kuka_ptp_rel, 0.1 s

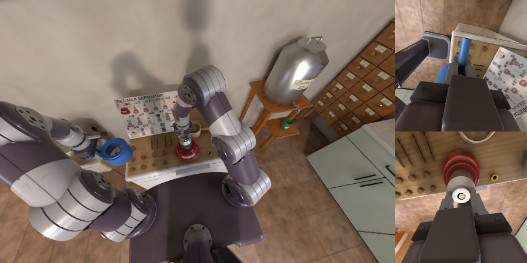R joints -25 41 1 114 1 25 25, 404 -24 212, -1 0 -100, 0 -100 0, 42. L joints 35 9 33 100 0 38 55, 351 390 288, 0 0 -100, 100 1 0, 18. Torso joints 876. Base. Camera 11 -13 888, 52 -12 -84, -22 -98 0

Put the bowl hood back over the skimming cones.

R: PTP_REL {A1 -0.06, A2 0.25, A3 0.16, A4 -0.05, A5 0.01, A6 -0.36, A7 0.05}
R: GRIP(32.1)
L: GRIP(0.0)
